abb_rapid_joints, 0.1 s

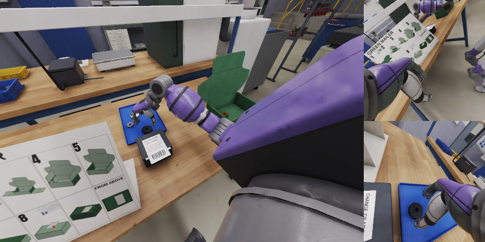R joints 53 36 -7 101 50 -83 -14, 547 -263 65, -1 -1 -100, 87 49 -1, 68, tips 15 5 125, 24 89 126, 6 88 126, -10 40 66. L joints 75 127 -76 130 140 -41 -81, 250 372 134, 0 0 -100, -57 82 0, 42, tips 15 -18 124, 21 -75 125, 4 -75 126, -13 -76 122. Torso joints 402. Base. Head -50 45. Camera 149 -62 484, 45 -54 -71, -77 -64 0
T_ROB_R: MoveAbsJ [53.2,35.5,-7.4,100.7,50.2,-83.3,-13.6], vmax, fine, tool0;
T_ROB_R: g_MoveTo 68.4;
T_ROB_R: Set_thumb [14.9,4.9,124.6];
T_ROB_R: Set_index [24.0,88.6,125.7];
T_ROB_R: Set_middle [6.0,88.0,125.6];
T_ROB_R: Set_ring [-9.9,40.4,66.1];
T_ROB_L: MoveAbsJ [75.0,126.8,-75.9,130.4,140.4,-41.0,-80.6], vmax, fine, tool0;
T_ROB_L: g_MoveTo 41.9;
T_ROB_L: Set_thumb [14.8,-18.3,124.3];
T_ROB_L: Set_index [21.3,-75.4,125.4];
T_ROB_L: Set_middle [3.9,-75.1,125.6];
T_ROB_L: Set_ring [-12.8,-75.8,121.8];
Set_torso [402.0];
Set_base [0.0,0.0,0.0];
Set_head [-50.0,45.0];

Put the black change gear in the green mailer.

T_ROB_R: MoveAbsJ [53.5,35.2,-7.4,99.9,50.5,-82.7,-14.4], vmax, fine, tool0;
T_ROB_R: Set_thumb [15.0,4.8,124.5];
T_ROB_R: Set_index [24.0,88.7,125.7];
T_ROB_R: Set_middle [5.9,87.9,125.6];
T_ROB_R: Set_ring [-9.9,40.4,65.5];
T_ROB_L: MoveAbsJ [75.1,126.8,-75.9,130.4,140.4,-41.1,-80.7], vmax, fine, tool0;
T_ROB_L: Set_thumb [14.9,-18.7,124.2];
T_ROB_L: Set_index [21.3,-74.8,125.4];
T_ROB_L: Set_middle [3.9,-74.4,125.5];
T_ROB_L: Set_ring [-12.7,-75.0,121.8];
Set_base [0.0,-0.1,0.0];
Set_head [-49.9,45.0];
